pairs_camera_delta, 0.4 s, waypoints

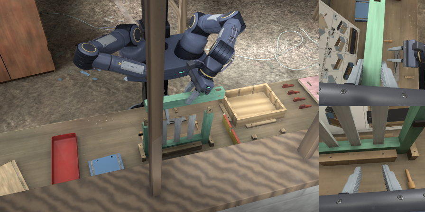R 14 77 1405, 18 98 4, -96 18 -20, 42. L 106 -32 1179, -49 69 53, -26 -70 66, 32. Base. Camera 1143, 1 -70 -72

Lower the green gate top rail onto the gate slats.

R: position x=-94 y=+12 z=+13 rotation rx=+22.5 ry=-6.0 rz=+2.6 | L: position x=-21 y=+28 z=+29 rotation rx=-0.1 ry=-0.1 rz=+0.1 grip=-32 | base forward=+0 left=+0 turn_left=+0.0
